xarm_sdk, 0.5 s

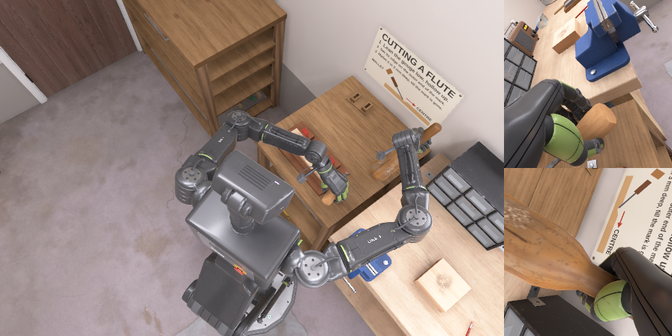R 690 -322 1049, 22 -71 -67, 78 54 -31, 0, tips 15 45 121, 22 48 125, 4 44 122, -12 47 122, -28 49 109. L 379 -139 964, -1 -7 -100, 10 99 -7, 32, tips 16 -22 124, 22 -70 125, 4 -68 125, -12 -64 122, -27 -65 109. Base. Camera -173 -203 2278, 33 26 -91, 59 -81 -2
right.set_servo_cartesian([690.5, -322.4, 1048.9, -155.1, 42.2, 142.3])
right.set_gripper_position(0)
right.move_thumb(14.6, 45.4, 120.8)
right.move_index(21.5, 48.4, 125.0)
right.move_middle(4.0, 44.1, 122.4)
right.move_ring(-12.2, 47.2, 121.9)
right.move_little(-27.9, 49.2, 109.0)
left.set_servo_cartesian([378.8, -138.7, 964.1, -176.0, -0.3, 174.0])
left.set_gripper_position(284)
left.move_thumb(16.1, -22.2, 124.3)
left.move_index(21.8, -70.2, 125.4)
left.move_middle(4.0, -68.3, 125.3)
left.move_ring(-12.2, -64.1, 121.7)
left.move_little(-27.3, -64.8, 109.0)
base.move(0.0, 0.0, 0.0)

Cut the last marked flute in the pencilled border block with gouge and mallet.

right.set_servo_cartesian([656.2, -317.1, 1069.3, -153.7, 22.9, 152.8])
right.move_thumb(23.4, 79.4, 99.8)
right.move_index(16.5, 12.4, 100.0)
right.move_middle(5.1, 36.1, 117.3)
right.move_ring(-12.2, 47.3, 121.9)
right.move_little(-27.8, 49.2, 109.0)
left.set_servo_cartesian([385.3, -128.1, 996.0, -173.2, -7.2, 194.5])
left.set_gripper_position(151)
left.move_thumb(18.0, -58.7, 111.0)
left.move_index(20.6, -47.6, 118.4)
left.move_middle(4.8, -56.9, 121.2)
left.move_ring(-11.6, -58.1, 119.8)
left.move_little(-27.4, -65.4, 109.0)
base.move(0.1, 0.1, 0.0)
